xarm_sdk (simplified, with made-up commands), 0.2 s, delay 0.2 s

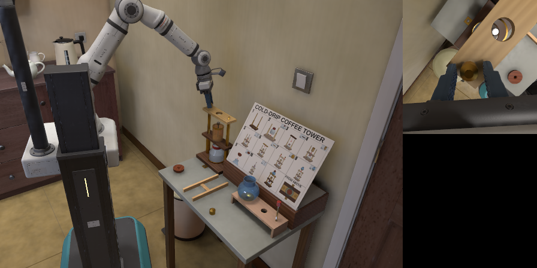R 94 -576 299, -10 -20 -97, -91 43 1, 36. Base. Camera -1246 -140 929, 83 -25 -49, -27 -96 3
arm.set_servo_cartesian([94.2, -576.0, 299.4, 179.5, -13.0, -115.1])
arm.set_gripper_position(275)
base.move(0.0, 0.0, 0.0)

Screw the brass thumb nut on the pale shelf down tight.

arm.set_servo_cartesian([94.5, -576.3, 297.4, 180.2, -0.5, -101.2])
